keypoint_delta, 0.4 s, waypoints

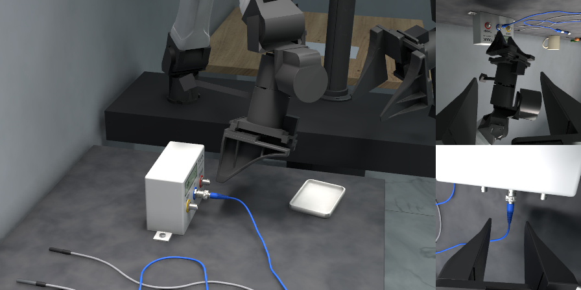R 17 486 902, -20 94 -27, 24 32 92, 40. L 257 405 994, -86 35 -38, 44 10 -89, 75. Camera 564, 1 44 90, 100 -1 0

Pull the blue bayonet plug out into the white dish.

R497507500503504513494495492
